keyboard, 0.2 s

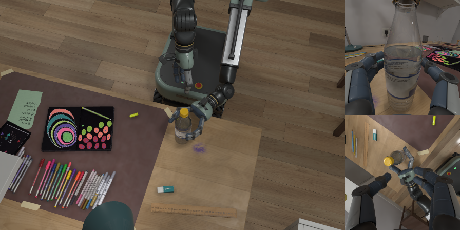R 45 1010 692, 1 96 -26, -32 25 91, 48, tips 0 -33 145, 12 32 147, -12 32 147. L 39 1186 612, -73 0 -68, -68 0 73, 76, tips 0 48 146, 12 -46 147, -12 -46 147. Camera 1293, 1 87 49, 100 -1 0

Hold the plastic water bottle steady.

L> a14 s13 x21 thumb 0 -6 0 index 0 7 0 middle 0 7 0
